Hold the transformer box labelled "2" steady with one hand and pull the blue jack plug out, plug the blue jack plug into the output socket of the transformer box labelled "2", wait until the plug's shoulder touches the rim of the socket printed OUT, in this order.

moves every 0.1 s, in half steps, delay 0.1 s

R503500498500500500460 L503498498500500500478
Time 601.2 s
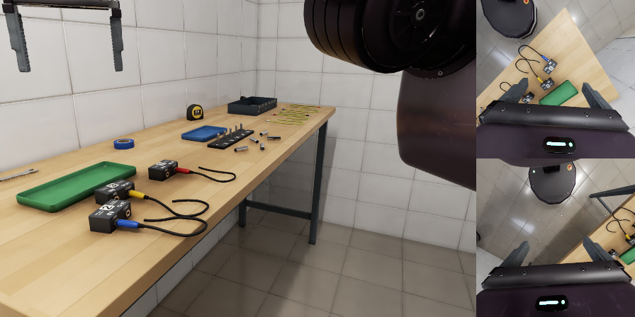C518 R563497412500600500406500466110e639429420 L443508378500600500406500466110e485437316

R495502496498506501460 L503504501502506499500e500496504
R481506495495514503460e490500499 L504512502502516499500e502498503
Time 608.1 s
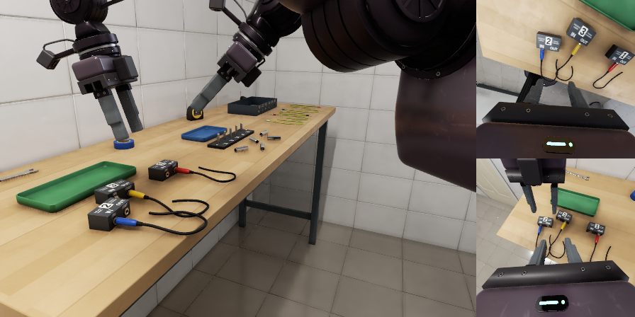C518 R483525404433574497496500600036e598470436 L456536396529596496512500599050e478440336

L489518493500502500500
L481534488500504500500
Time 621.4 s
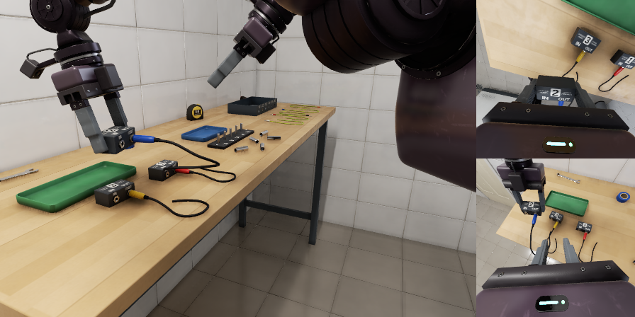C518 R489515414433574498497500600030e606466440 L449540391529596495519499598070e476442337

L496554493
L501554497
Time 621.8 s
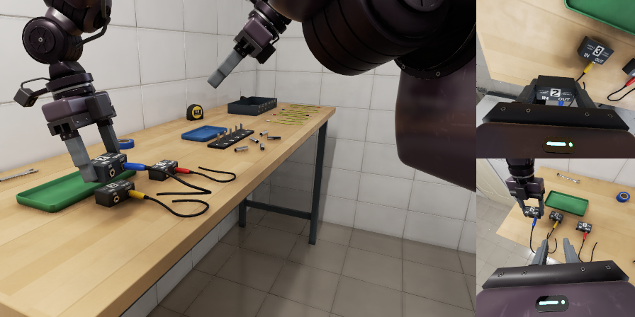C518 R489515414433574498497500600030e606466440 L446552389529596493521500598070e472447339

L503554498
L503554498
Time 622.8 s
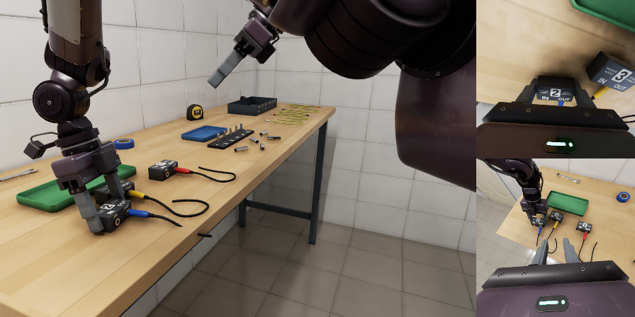C518 R489515414433574498497500600030e606466440 L446573388529596493522500598070e466458343

hold
hold
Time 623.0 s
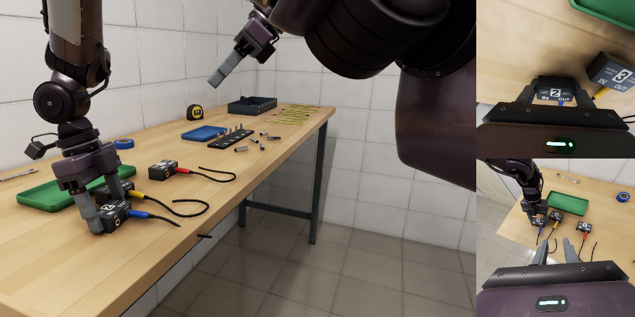C518 R489515414433574498497500600030e606466440 L446573389529596493522500598070e466458343

L503498498500500500518
hold
hold
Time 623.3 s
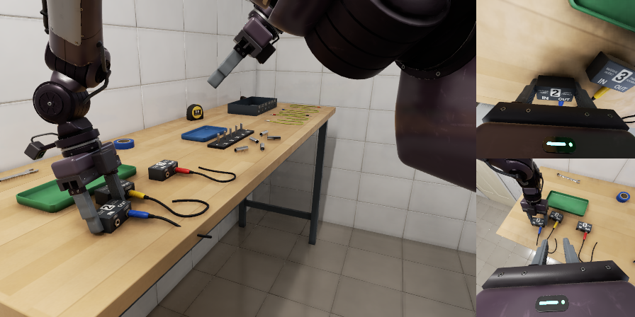C518 R489515414433574498497500600030e606466440 L446574389529596493522500598070e466458344

hold
hold
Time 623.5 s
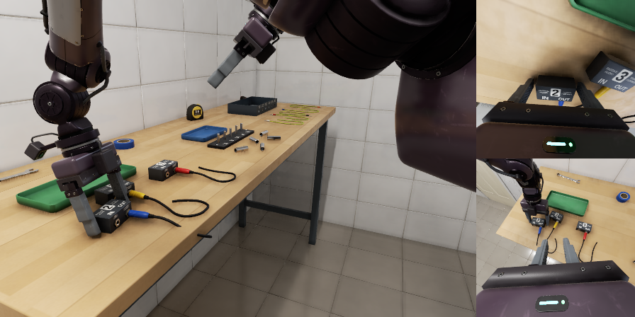C518 R490515414433574498497500600030e606466440 L446574389529596493522500598088e466458344

hold
L503494498
L502480499
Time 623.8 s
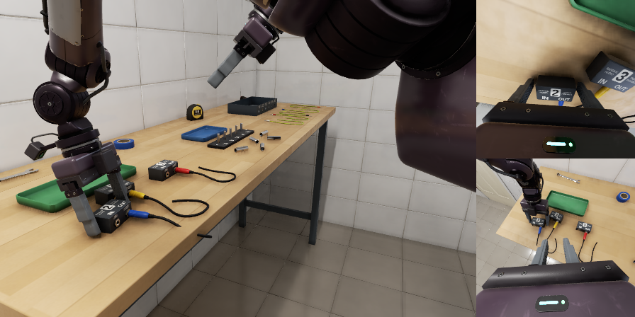C518 R489515414433574498497500600030e606466440 L446574389529596493522500598088e466458344

L502462499
L497440499
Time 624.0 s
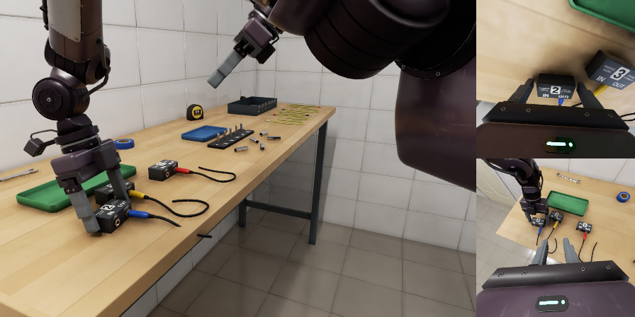C518 R489515414433574498497500600030e606466440 L446571389529596493522500598088e466457343

L496426500
L491430501
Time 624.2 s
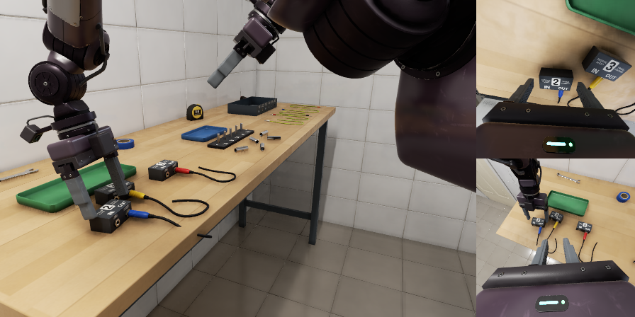C518 R489515414433574498496500600030e606466440 L445564389529596493522500598088e468454342

L489442502
R502498499 L491460501500500500500
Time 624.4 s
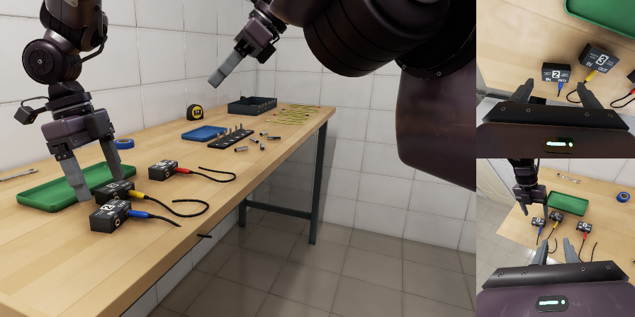C518 R490515414433574498497500600030e606466440 L444557389528596494522500598088e470450341

L496474500
L499486498
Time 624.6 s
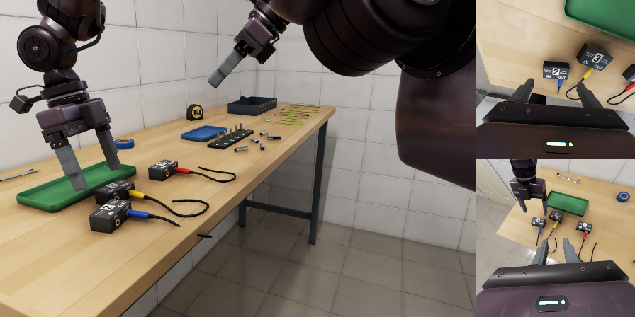C518 R489515414433574498497500600030e606466440 L443553389528596494522500598088e471448341

hold
hold
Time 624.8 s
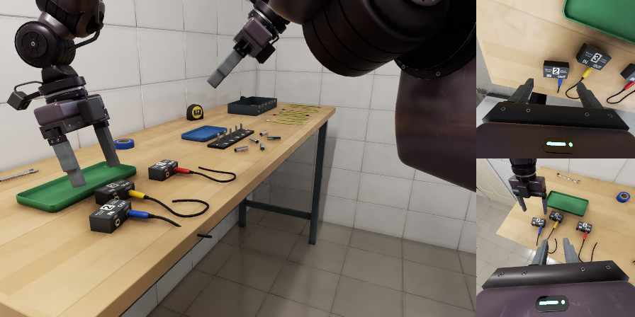C518 R489515414433574498497500600030e606466440 L442552389529596494522500598088e472447342

hold
hold
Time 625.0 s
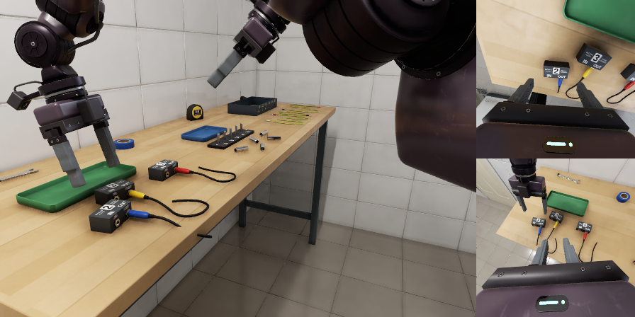C518 R489515414433574498497500600030e606466440 L442552389529596494522500598088e472447342

hold
hold
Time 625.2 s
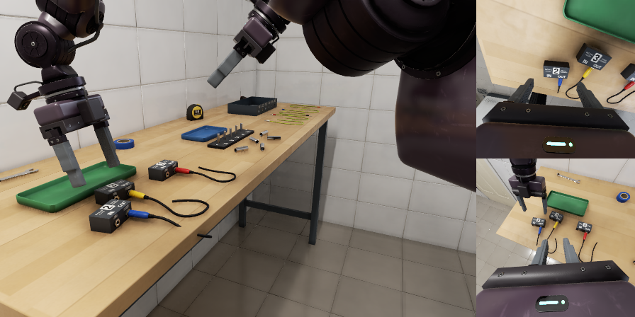C518 R489515414433574498497500600030e606466440 L442552389529596493522500598088e472447342

hold
hold
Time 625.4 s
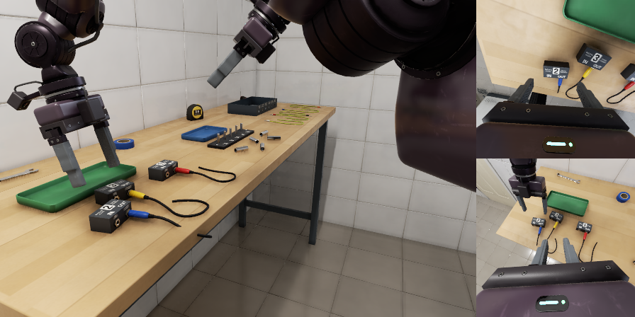C518 R489515414433574498497500600030e606466440 L443552389529596493522500598088e472447342

hold
hold
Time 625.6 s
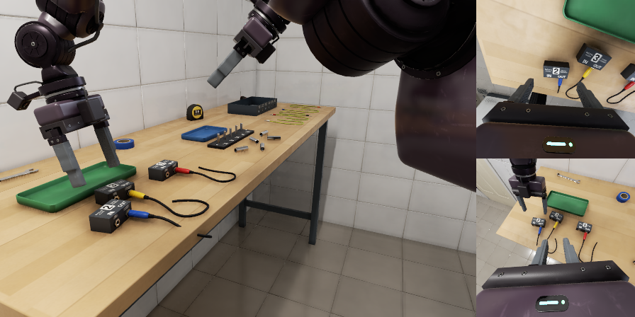C518 R489515414433574498497500600030e606466440 L443552389529596493522500598088e472447342

hold
hold
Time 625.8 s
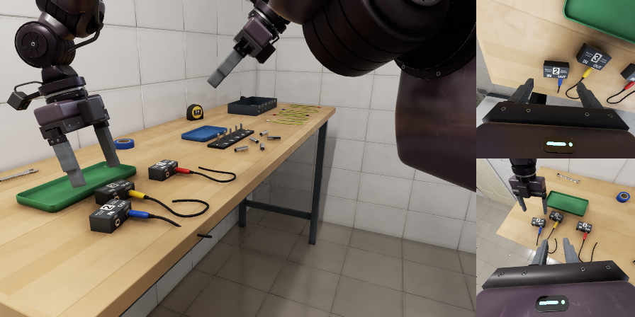C518 R489515414433574498497500600030e606466440 L443552389529596493522500598088e472447342

hold
hold
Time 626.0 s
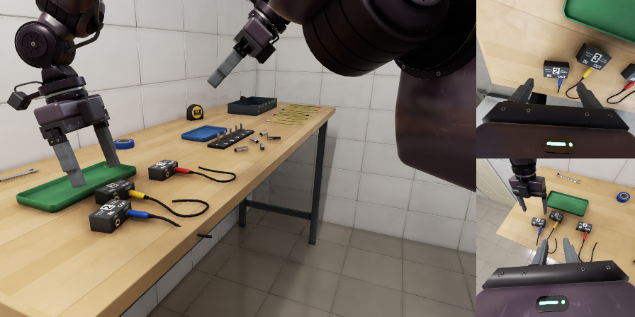C518 R489515414433574498497500600030e606466440 L443552389529596493522500598088e472447342

hold
hold
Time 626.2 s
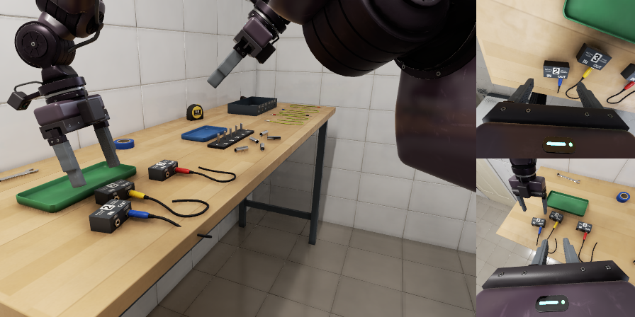C518 R489515414433574498497500600030e606466440 L443552389529596493522500598088e472447342

done
